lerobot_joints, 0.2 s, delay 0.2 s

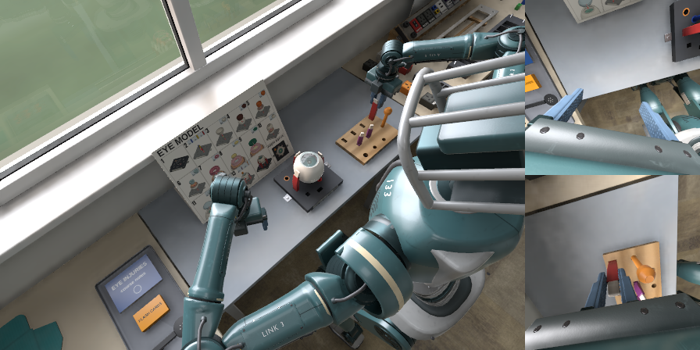R joints 111 68 -122 105 -85 76 124, 428 -362 100, 0 0 -100, -100 0 0, 21. L joints 114 81 -98 130 -77 99 22, 319 316 213, 0 0 -100, -48 -88 0, 100. Torso joints 346. Base. Camera 15 417 970, 45 -27 -85, -63 -77 -9
{"right_j1.pos": 111.5, "right_j2.pos": 68.1, "right_j3.pos": -122.5, "right_j4.pos": 105.2, "right_j5.pos": -85.4, "right_j6.pos": 75.9, "right_j7.pos": 124.0, "right_grip.pos": 19, "left_j1.pos": 114.4, "left_j2.pos": 80.6, "left_j3.pos": -98.3, "left_j4.pos": 130.2, "left_j5.pos": -76.9, "left_j6.pos": 99.2, "left_j7.pos": 22.0, "left_grip.pos": 91, "t1.pos": 346.4, "forward.pos": 0.0, "left.pos": 0.0, "turn_left.pos": 0.0}

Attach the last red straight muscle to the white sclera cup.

{"right_j1.pos": 114.1, "right_j2.pos": 68.2, "right_j3.pos": -123.0, "right_j4.pos": 105.5, "right_j5.pos": -84.1, "right_j6.pos": 77.6, "right_j7.pos": 123.8, "right_grip.pos": 9, "left_j1.pos": 114.4, "left_j2.pos": 80.6, "left_j3.pos": -98.4, "left_j4.pos": 130.2, "left_j5.pos": -77.0, "left_j6.pos": 99.1, "left_j7.pos": 21.9, "left_grip.pos": 91, "t1.pos": 346.8, "forward.pos": 0.0, "left.pos": 0.1, "turn_left.pos": 0.0}
